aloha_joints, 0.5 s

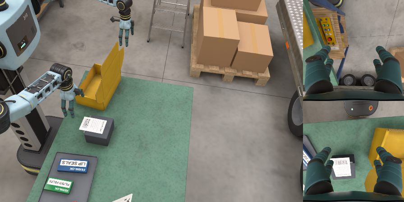R joints 83 58 -98 131 75 -78 -12, 359 -157 142, 5 5 -100, 5 100 5, 105, tips 19 -60 132, 19 61 131, -19 61 131, -19 -61 132. L joints 50 66 -52 92 77 -87 -73, 492 385 141, 5 -5 -100, 7 100 -5, 105, tips 18 60 132, 19 -61 131, -19 -61 131, -19 61 131. Torso joints 799. Base. Camera 789 -852 1135, -6 62 -78, 99 16 6
[0.879, 1.149, -0.916, 1.600, 1.338, -1.517, -1.280, 0.94, 0.018, 0.060, 0.132, 0.019, -0.061, 0.131, -0.019, -0.061, 0.131, -0.019, 0.061, 0.131, 1.443, 1.004, -1.714, 2.290, 1.312, -1.366, -0.202, 0.94, 0.019, -0.060, 0.132, 0.019, 0.061, 0.131, -0.019, 0.061, 0.131, -0.019, -0.061, 0.132, 0.799, 0.000, 0.000, 0.000]

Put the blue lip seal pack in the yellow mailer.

[0.879, 1.149, -0.916, 1.599, 1.338, -1.517, -1.281, 0.59, 0.019, 0.040, 0.132, 0.019, -0.040, 0.131, -0.019, -0.040, 0.131, -0.019, 0.039, 0.131, 1.420, 1.261, -1.716, 2.157, 1.361, -1.315, -0.665, 0.68, 0.019, -0.045, 0.131, 0.019, 0.047, 0.131, -0.019, 0.047, 0.131, -0.019, -0.047, 0.131, 0.799, 0.000, 0.000, 0.000]
